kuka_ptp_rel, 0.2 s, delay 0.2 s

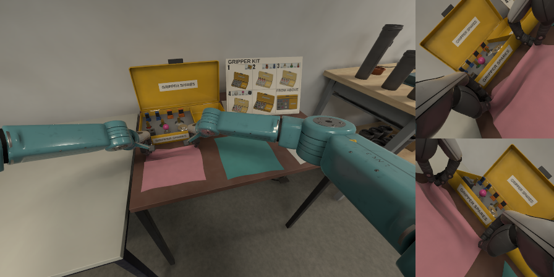R joints 86 23 -89 76 46 -54 54, 659 -91 31, 6 0 -100, 98 21 6, 0, tips 14 44 122, 17 56 124, 4 54 124. L joints 105 19 -122 77 59 -39 71, 658 102 32, 6 0 -100, -98 20 -6, 0, tips 13 -45 122, 21 -54 125, 3 -52 123. Torso joints 255. Base. Head -14 41. Camera 171 -21 497, 73 -19 -66, -25 -97 0

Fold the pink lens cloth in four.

R: PTP_REL {A1 0.03, A2 0.03, A3 -0.04, A4 0.29, A5 -0.41, A6 -0.25, A7 0.31}
L: PTP_REL {A1 0.13, A2 0.11, A3 0.02, A4 0.30, A5 -0.06, A6 -0.14, A7 0.11}
